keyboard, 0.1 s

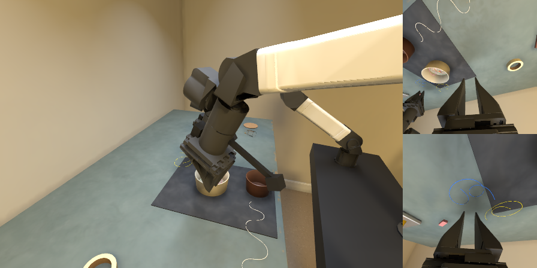R 32 401 741, -28 92 29, -72 -1 -69, 23. L 27 278 327, -30 92 26, -63 1 -78, 22. Camera 1260, 0 42 91, 100 -1 0

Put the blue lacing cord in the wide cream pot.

R> a1 w1
